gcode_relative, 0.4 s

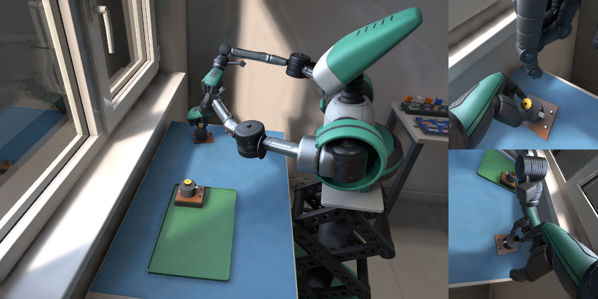R 589 -295 168, 2 0 -100, 25 97 0, 47, tips 15 4 125, 15 89 126, 6 43 74, -10 40 66, -22 39 59. L 623 -212 72, -5 -26 -97, -97 24 -1, 11, tips 15 -27 124, 16 -61 125, 6 -45 62, -10 -43 55, -22 -42 51. Base. Camera 195 963 835, 21 -79 -58, -96 -29 4

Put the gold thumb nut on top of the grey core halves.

T1 G91 G1 X0.0 Y0.0 Z0.0 A0.0 B0.0 C0.0 S47.4
T2 G91 G1 X0.1 Y0.3 Z-10.2 A0.0 B0.0 C0.0 S0.0
